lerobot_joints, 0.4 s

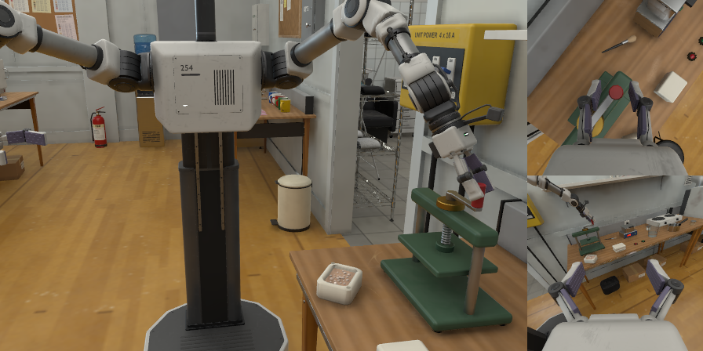R joints 125 43 79 62 -79 49, 633 -366 387, 40 92 -7, 91 -40 -10, 96. L joints 123 21 71 -54 -24 60, 751 501 298, 48 34 -81, 58 -82 0, 46. Torso joints 772. Camera 1516 -62 594, -94 16 -30, 16 99 0
{"right_j1.pos": 124.8, "right_j2.pos": 42.8, "right_j3.pos": 78.8, "right_j4.pos": 62.0, "right_j5.pos": -78.6, "right_j6.pos": 48.6, "right_grip.pos": 100, "left_j1.pos": 123.1, "left_j2.pos": 20.7, "left_j3.pos": 70.6, "left_j4.pos": -54.4, "left_j5.pos": -23.8, "left_j6.pos": 59.7, "left_grip.pos": 48, "t1.pos": 771.6}

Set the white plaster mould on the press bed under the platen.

{"right_j1.pos": 124.6, "right_j2.pos": 42.6, "right_j3.pos": 78.8, "right_j4.pos": 62.2, "right_j5.pos": -78.6, "right_j6.pos": 48.4, "right_grip.pos": 100, "left_j1.pos": 132.1, "left_j2.pos": 22.3, "left_j3.pos": 85.0, "left_j4.pos": -58.7, "left_j5.pos": -18.5, "left_j6.pos": 56.1, "left_grip.pos": 66, "t1.pos": 771.6}
